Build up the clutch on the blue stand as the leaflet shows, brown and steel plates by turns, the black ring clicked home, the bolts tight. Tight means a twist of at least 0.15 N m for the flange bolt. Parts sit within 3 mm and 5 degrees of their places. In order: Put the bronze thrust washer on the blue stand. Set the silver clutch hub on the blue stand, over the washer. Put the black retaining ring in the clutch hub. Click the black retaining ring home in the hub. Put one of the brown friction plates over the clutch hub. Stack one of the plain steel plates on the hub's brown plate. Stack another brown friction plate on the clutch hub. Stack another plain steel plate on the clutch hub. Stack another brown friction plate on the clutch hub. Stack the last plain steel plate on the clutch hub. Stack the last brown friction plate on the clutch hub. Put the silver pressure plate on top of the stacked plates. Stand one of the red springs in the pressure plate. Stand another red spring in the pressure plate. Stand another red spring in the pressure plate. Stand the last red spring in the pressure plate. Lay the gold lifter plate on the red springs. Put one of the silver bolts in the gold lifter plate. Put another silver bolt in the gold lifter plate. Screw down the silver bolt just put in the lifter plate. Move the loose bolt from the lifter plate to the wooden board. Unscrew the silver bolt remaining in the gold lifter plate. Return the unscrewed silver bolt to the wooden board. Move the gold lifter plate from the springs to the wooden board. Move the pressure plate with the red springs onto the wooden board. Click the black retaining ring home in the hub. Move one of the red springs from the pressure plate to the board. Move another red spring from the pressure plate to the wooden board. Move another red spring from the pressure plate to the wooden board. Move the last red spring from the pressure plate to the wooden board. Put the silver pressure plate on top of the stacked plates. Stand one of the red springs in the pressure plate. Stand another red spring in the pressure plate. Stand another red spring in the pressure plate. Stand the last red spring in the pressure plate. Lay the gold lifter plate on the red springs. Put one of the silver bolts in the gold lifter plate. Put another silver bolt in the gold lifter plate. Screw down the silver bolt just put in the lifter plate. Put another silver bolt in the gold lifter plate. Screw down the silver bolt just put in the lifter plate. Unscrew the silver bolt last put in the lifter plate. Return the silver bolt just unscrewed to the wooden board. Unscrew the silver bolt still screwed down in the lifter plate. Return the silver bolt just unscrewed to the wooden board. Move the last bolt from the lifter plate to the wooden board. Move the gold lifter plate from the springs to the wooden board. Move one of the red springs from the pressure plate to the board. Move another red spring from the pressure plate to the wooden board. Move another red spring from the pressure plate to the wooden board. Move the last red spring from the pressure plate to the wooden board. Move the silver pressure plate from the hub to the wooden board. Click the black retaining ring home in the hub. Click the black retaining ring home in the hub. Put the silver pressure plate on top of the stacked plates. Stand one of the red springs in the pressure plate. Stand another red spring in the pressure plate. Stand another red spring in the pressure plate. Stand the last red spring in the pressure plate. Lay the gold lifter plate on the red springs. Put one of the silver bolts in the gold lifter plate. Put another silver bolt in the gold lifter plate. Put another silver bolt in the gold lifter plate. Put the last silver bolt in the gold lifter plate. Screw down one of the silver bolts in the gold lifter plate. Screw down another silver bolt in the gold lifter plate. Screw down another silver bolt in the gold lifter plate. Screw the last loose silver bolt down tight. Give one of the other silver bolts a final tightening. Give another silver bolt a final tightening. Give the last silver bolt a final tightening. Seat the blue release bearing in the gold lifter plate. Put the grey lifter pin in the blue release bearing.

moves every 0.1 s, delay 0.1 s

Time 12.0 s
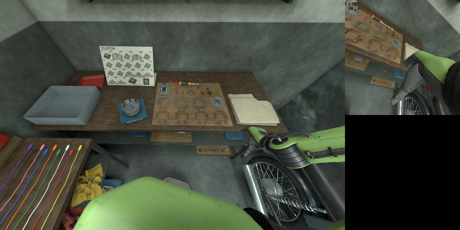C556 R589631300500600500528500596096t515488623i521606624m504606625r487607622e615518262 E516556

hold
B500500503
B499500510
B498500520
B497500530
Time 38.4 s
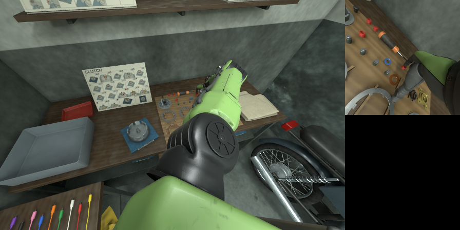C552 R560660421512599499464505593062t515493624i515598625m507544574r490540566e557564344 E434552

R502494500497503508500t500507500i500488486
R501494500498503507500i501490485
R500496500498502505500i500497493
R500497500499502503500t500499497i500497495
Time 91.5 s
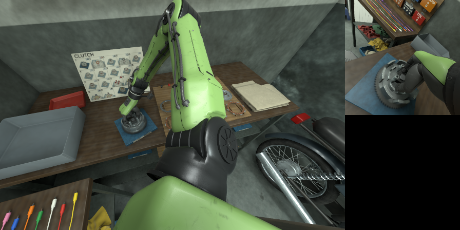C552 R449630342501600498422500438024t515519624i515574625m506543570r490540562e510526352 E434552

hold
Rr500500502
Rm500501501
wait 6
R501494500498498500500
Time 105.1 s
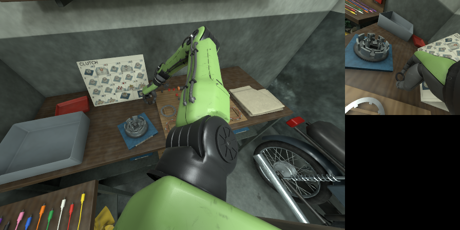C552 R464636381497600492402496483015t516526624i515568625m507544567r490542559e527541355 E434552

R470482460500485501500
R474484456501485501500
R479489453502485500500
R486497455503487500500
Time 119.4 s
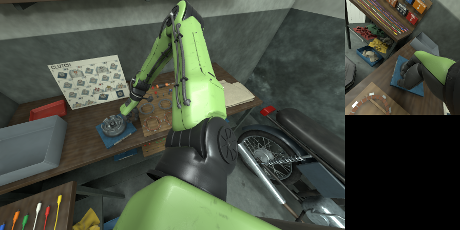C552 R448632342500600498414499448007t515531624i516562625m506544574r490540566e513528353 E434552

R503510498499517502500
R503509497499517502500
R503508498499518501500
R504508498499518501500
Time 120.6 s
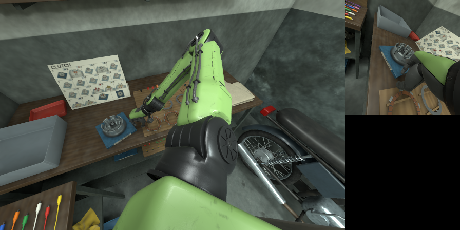C552 R454642340491599496403492524015t515526624i516567625m506544574r490540566e532544354 E434552

R511503499498517501500
R512503499498517501500
R512502499498518501500
R512502499498518501500
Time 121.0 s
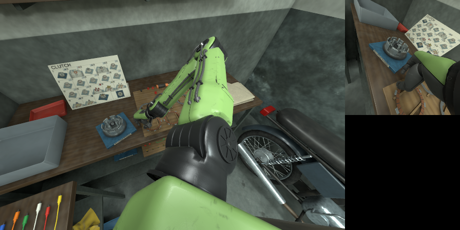C552 R459643340488599495413492549015t515526624i516567625m506544574r490540566e538549353 E434552

R513502499498517501500
R514502500498517501500
R515502500498518501500
R515502500497518501500
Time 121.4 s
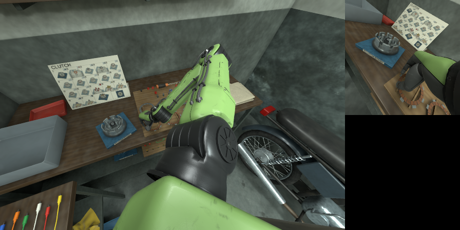C552 R465644340485599495429492570015t515526624i516567625m506544574r490540566e543554352 E434552

R515502501497517501500
R515503501498517501500
R515504501498516501500
R514504501497513502500
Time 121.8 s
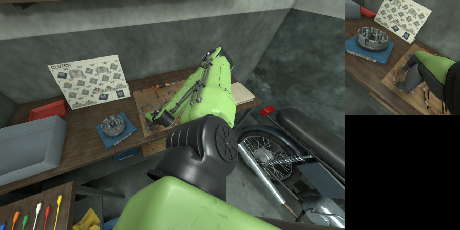C552 R471645340482598496450494587015t515526624i516567625m506544574r490540566e545556351 E434552

R511504501498510501500e509505496
R508503501499507501500e501500499
R504502501499504500500e499499501
R502502501499503500500e500499500
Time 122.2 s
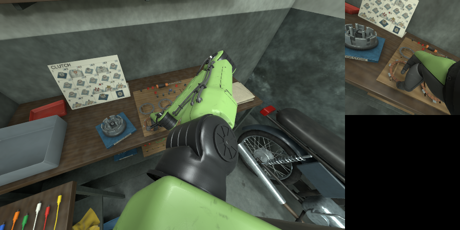C552 R475646341479598496465496594015t515526624i516567625m506544574r490540566e547558350 E434552

R502501500
hold
hold
hold
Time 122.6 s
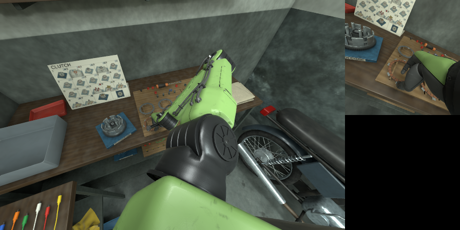C552 R476647341479598496468497595015t515526624i516567625m506544574r490540566e546558350 E434552

R500501500
R500504500e504507498
R500506500e503508499
Re500505500
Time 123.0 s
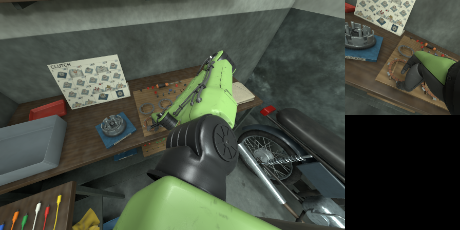C552 R477647341479598496468497595015t515526624i516567625m506544574r490540566e547558350 E434552

hold
hold
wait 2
R500501500
hold
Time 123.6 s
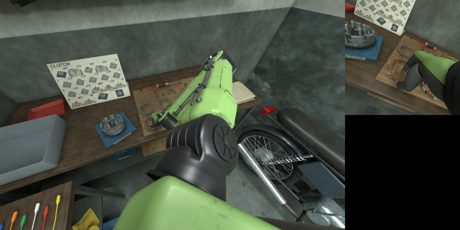C552 R476647341479598496467497595015t515526624i516567625m506544574r490540566e547558350 E434552

hold
hold
R500506499498498501500
R500512499497497501500
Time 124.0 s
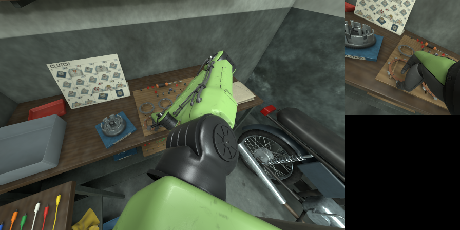C552 R477647341479598495467498594015t515526624i516567625m506544574r490540566e547558350 E434552

R501512500497497502500
R500509500
R499506499499499501500
R499504499500500501500
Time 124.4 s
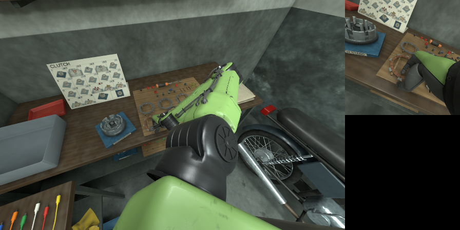C552 R477652341477597491464500593015t515526624i516567625m506544574r490540566e555566345 E434552

hold
hold
hold
Rt500503500i500498500
Rt500504500i500497500
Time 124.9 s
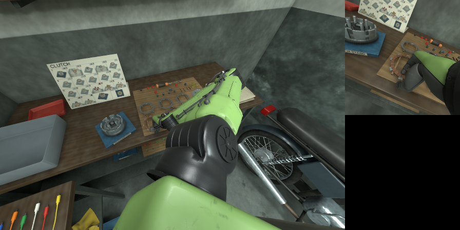C552 R477653341476597491464500593015t515526624i516567625m506544574r490540566e559570342 E434552

hold
Rt500503500i500497500
Rt500503500i500497500
hold
Rt500503500i500497500
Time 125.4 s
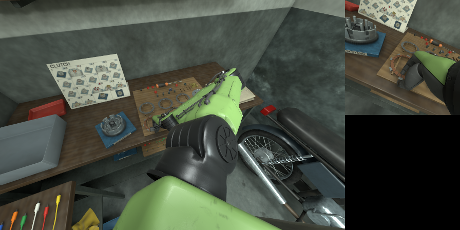C552 R477653341476597491464500593008t515531624i516564625m506544574r490540566e559570342 E434552

Rt500503500i500497500
Ri500497500
Rt500501500i500499500
Rt500506498i501493498m500500498r500500498
Rt501511496i502488496m500500497r500500497
Rt501513496i502487496m500500497
Rt501513496i502487496m500500497r500500497
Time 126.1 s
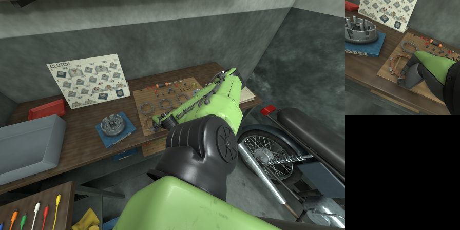C552 R477653341476597491464500593003t516534624i516561625m506544572r490540564e559570342 E434552

Rm500500497r500500497
Rm500500497
Rm500500497r500500497
hold
R500495500m500500497r500501497e498493502
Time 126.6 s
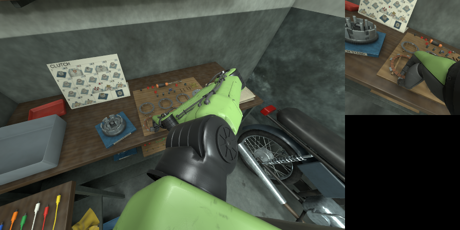C552 R477653341476597491464500593003t516534624i516560625m507544568r490540560e559570342 E434552

R500487500e498484502
R500479500m500500497r500501498e495475504
R500475499e492468507
R500474499e491467507
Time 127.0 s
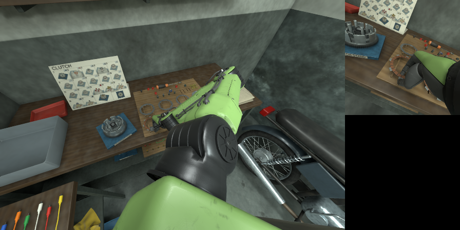C552 R476652341476597491464500593003t515534624i516560625m507544565r490541557e557568343 E434552

R500477500m500501499r500501499e498476502
R501483500e511492491
R501492500e511501491
Re505502496
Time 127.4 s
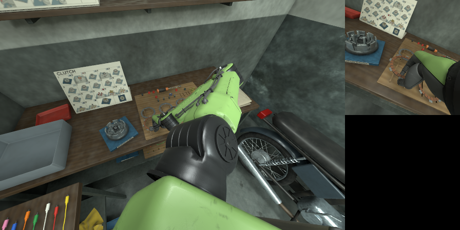C552 R477652341476597491464500593003t515534624i516560625m507545563r490542556e557568343 E434552

hold
hold
hold
B499500501
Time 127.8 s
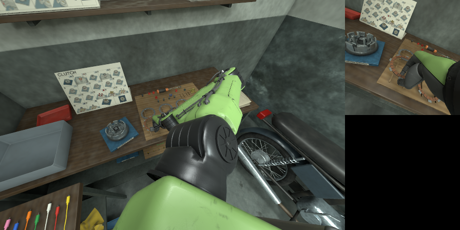C552 R477653341476597491464500593003t515534624i516560625m507545563r490543556e558569342 E434552

B493500509
B481500526
B467498549
R502498498 B456497569
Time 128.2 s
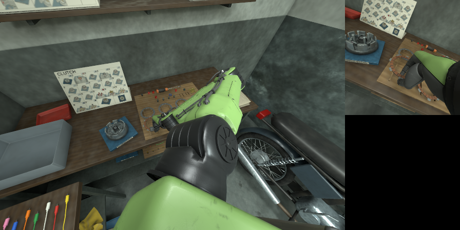C552 R477653340476597491464500593003t515534624i516560625m507545563r490543556e560569342 E434552

B452496574
R500499499500499500500 B454496571
B462496560
B473497542
